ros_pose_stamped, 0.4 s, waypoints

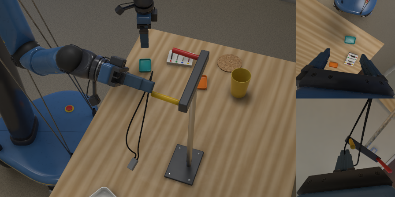R 562 -538 486, 94 -32 -11, 16 70 -70, 3. L 519 -46 202, 0 0 -100, 0 100 0, 94. Base. Camera 626 -1300 1382, -6 63 -78, 100 5 -3
right_pose: {position: {x: 0.5619, y: -0.5385, z: 0.4855}, orientation: {x: -0.169, y: 0.724, z: -0.352, w: 0.569}}
right_gripper: {position: 0.0029}
left_pose: {position: {x: 0.5185, y: -0.0464, z: 0.2020}, orientation: {x: 0.001, y: -1.000, z: 0.000, w: 0.000}}
left_gripper: {position: 0.0940}
base: {forward: 0.0000, left: 0.0000, turn_left: 0.000}

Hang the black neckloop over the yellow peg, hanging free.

right_pose: {position: {x: 0.5988, y: -0.5593, z: 0.4788}, orientation: {x: -0.142, y: 0.730, z: -0.328, w: 0.582}}
right_gripper: {position: 0.0000}
left_pose: {position: {x: 0.5185, y: -0.0463, z: 0.2020}, orientation: {x: 0.001, y: -1.000, z: 0.000, w: 0.000}}
base: {forward: 0.0001, left: 0.0000, turn_left: 0.000}
